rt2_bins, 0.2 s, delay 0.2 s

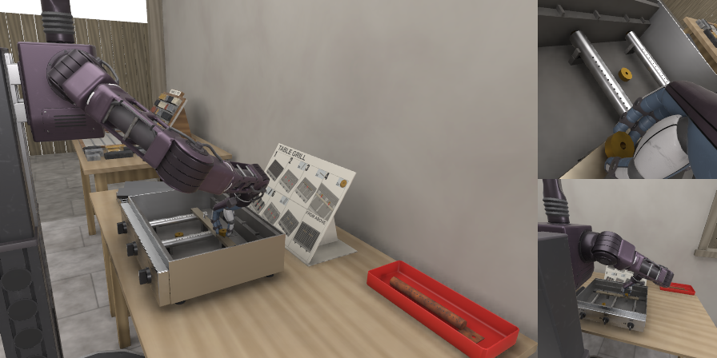R 389 -185 71, -1 1 -100, -37 93 1, 18, tips 12 22 104, 20 54 105, 5 53 105, -9 35 47, -18 35 43. Base. Camera 4 -1068 537, 49 82 -31, 86 -51 3

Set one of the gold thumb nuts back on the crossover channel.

0 127 127 128 127 128 73 245 128 128 128 128 127 127 128 128 128 128 128 128 128 128 128 128 128 128
